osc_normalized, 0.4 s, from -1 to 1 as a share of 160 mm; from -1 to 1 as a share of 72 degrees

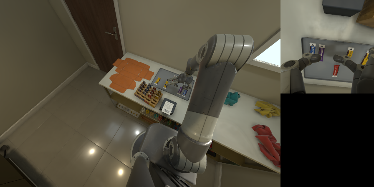R 602 45 919, -2 -2 -100, 0 100 -2, 35, tips 0 -31 158, 30 124 157, 0 28 160, -30 125 157. Base. Camera 0 183 1659, 45 21 -87, 41 -91 0

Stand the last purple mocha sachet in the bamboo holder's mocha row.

[0.075, -0.142, -0.420, 0.011, -0.010, -0.094, 0.54, 0.000, 0.000, 0.000, 0.000, 0.000, 0.000, 0.000, 0.000, 0.000, 0.000, 0.000, 0.000, 0.000, 0.000, 0.000]
